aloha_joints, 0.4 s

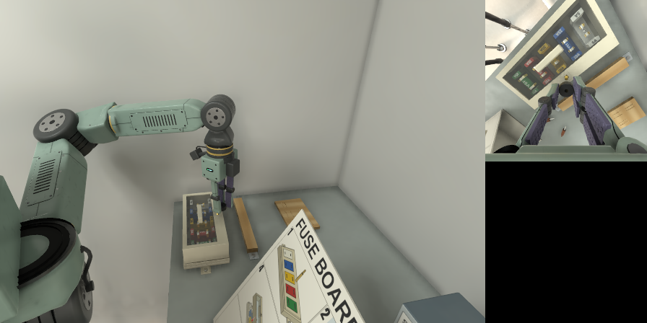R joints -80 111 70 116 62 97 -157, 603 107 108, 0 0 -100, 91 42 0, 24. Torso joints 581. Base. Camera 317 -375 524, 52 72 -46, 81 -58 2
[-1.394, 1.942, 1.221, 2.023, 1.083, 1.701, -2.734, 0.20, 0.581, 0.000, 0.000, 0.000]

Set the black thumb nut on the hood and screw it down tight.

[-1.422, 1.929, 1.219, 2.032, 1.092, 1.705, -2.704, 0.00, 0.581, 0.000, 0.000, 0.000]
